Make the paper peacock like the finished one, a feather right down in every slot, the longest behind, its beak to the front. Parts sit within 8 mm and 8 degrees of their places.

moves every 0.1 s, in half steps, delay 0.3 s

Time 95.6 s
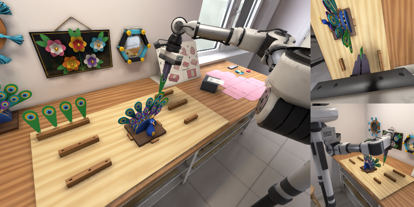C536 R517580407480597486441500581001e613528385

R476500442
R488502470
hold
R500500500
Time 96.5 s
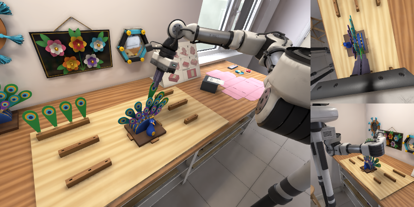C536 R507578386473594480441500581001e612529385

R487538490
R489534491
R494520494
hold
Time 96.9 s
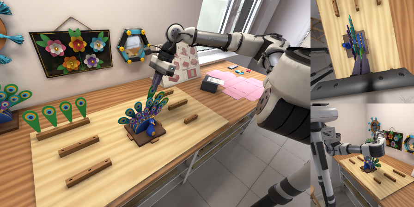C536 R505584385473594480441500581001e611531386

hold
R500504500500500500519
hold
hold
hold
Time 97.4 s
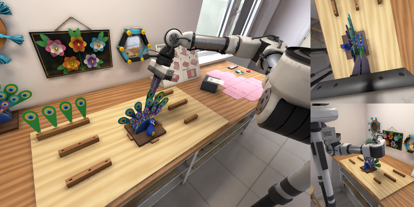C536 R505585384473594480442500581001e610532387

R500500500
R500500500
R500496500
R499474502
R493450500
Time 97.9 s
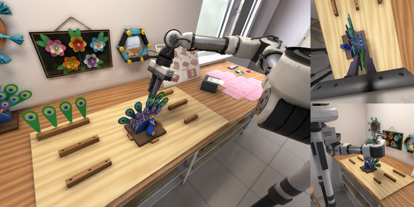C536 R505586384473594480442500581020e610532387

R458450489
R421464477501500498500
R398482477502500497500
R392494486502500497500
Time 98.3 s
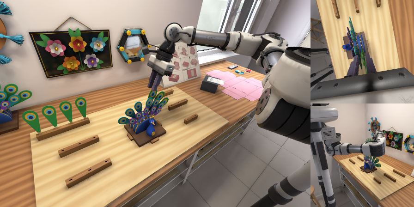C536 R502578384473594481442500581020e607528388

R392504495
R392512499503500499500
R394520503504500498500
R394526503504500498500
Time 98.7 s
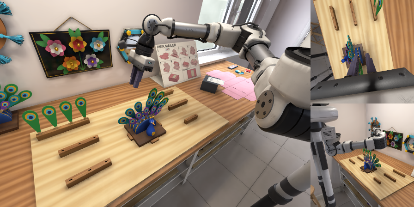C536 R479576381475595481441501581020e584524393

R395530501
R395532497503500499500
R397534490
R399534483503500499500
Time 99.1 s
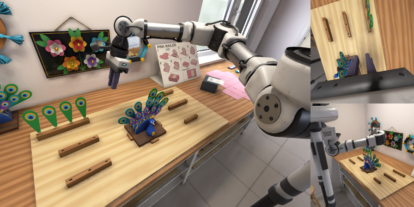C536 R457581381477596483441500581020e560526393

R405534477
R415536476503500499500
R445544484
R476548493
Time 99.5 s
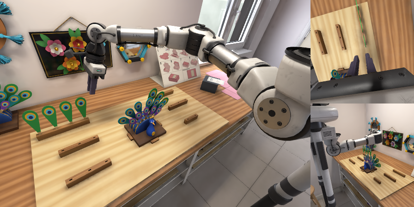C536 R434589376479596484441500581020e538530387

R496534500500502500500
hold
R500502500
hold
